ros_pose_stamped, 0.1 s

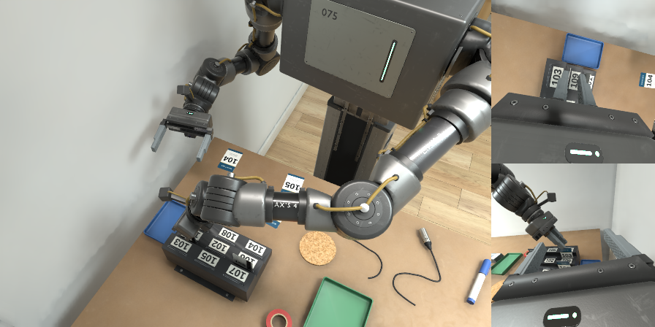R 422 -286 232, 93 36 -7, 37 -93 3, 110. L 534 -180 140, 7 -49 -87, -99 -15 0, 18. Base. Camera 783 219 964, -47 -37 -80, -59 80 -3
right_pose: {position: {x: 0.4217, y: -0.2857, z: 0.2317}, orientation: {x: -0.716, y: -0.148, z: -0.672, w: 0.116}}
right_gripper: {position: 0.1100}
left_pose: {position: {x: 0.5342, y: -0.1797, z: 0.1404}, orientation: {x: 0.732, y: -0.631, z: 0.194, w: 0.169}}
left_gripper: {position: 0.0180}
base: {forward: 0.0000, left: 0.0000, turn_left: 0.000}

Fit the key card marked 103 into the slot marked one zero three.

right_pose: {position: {x: 0.4215, y: -0.2855, z: 0.2319}, orientation: {x: -0.716, y: -0.148, z: -0.672, w: 0.116}}
left_pose: {position: {x: 0.5376, y: -0.1785, z: 0.1113}, orientation: {x: 0.732, y: -0.631, z: 0.195, w: 0.168}}
base: {forward: 0.0001, left: 0.0000, turn_left: 0.000}
